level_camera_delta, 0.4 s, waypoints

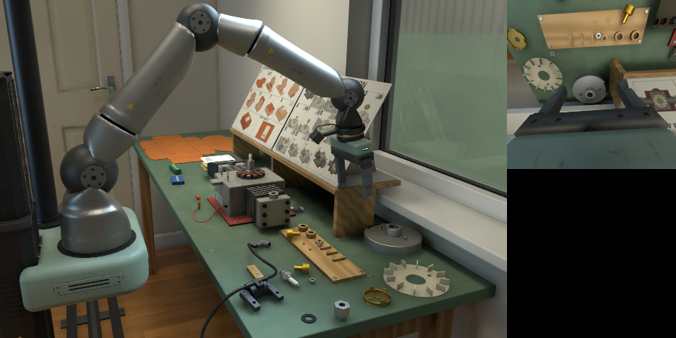R 244 364 1069, 14 99 6, -39 0 92, 95. Base. Camera 539, 0 29 96, 100 0 0

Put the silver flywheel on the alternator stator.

R614588534503478494500 B500500500
